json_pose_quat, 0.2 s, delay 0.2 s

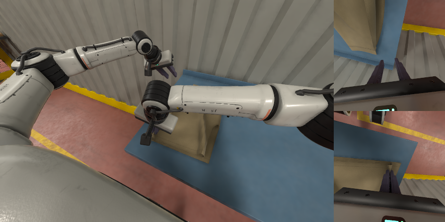R 376 191 848, 23 23 -95, -5 97 22, 3. L 690 250 940, 63 -20 -75, -11 93 -34, 40. Base. Head 24 46. Camera 144 33 1252, 64 28 -72, 41 -91 0
{"right": {"position": [0.376, 0.191, 0.848], "rotation": [0.119, -0.011, 0.986, 0.115], "gripper": 0.003}, "left": {"position": [0.690, 0.250, 0.940], "rotation": [0.322, -0.111, 0.929, -0.146], "gripper": 0.040}, "base": [0.000, 0.000, 0.000], "head": [0.420, 0.798]}

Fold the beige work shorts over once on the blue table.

{"right": {"position": [0.386, 0.173, 0.847], "rotation": [0.122, 0.014, 0.986, 0.112], "gripper": 0.001}, "left": {"position": [0.687, 0.256, 0.939], "rotation": [0.323, -0.113, 0.928, -0.146]}, "base": [0.000, 0.000, 0.055]}
